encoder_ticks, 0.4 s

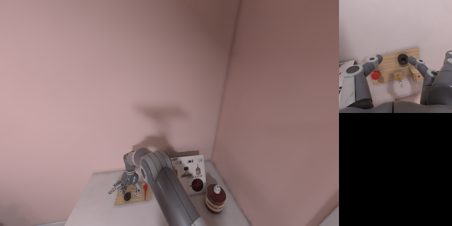R joints -36 58 2 72 -5 64 -72, 550 442 139, -17 12 -98, 11 99 10, 68, tips 0 -47 175, 30 125 157, 0 44 178, -30 124 157. Torso joints 874. Base. Camera 33 157 979, 92 0 -39, 0 -100 0
1635,2705,2068,2871,1991,2772,1230,68,0,-47,175,30,125,157,0,44,178,-30,124,157,874,0,0,2048

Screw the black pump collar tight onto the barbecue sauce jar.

1577,2829,2068,2683,1832,2794,1036,68,0,-47,175,30,124,157,0,44,178,-30,124,157,874,0,0,2048
